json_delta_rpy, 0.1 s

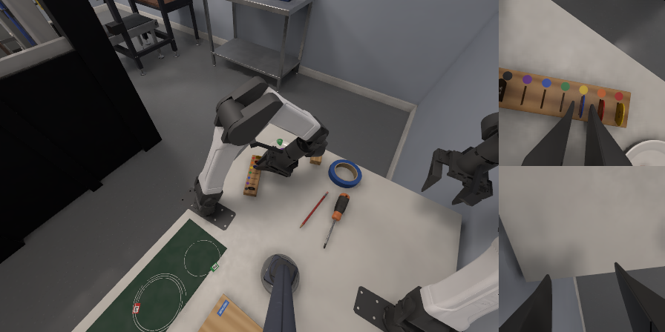R 397 -297 127, 2 1 -100, 1 100 1, 75. L 278 223 40, -16 46 -87, 94 33 0, 18. Camera -98 37 635, 49 29 -82, 51 -86 0

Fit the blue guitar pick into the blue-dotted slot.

{"left": {"position": {"x": -0.1, "y": 0.1, "z": -0.4}}}
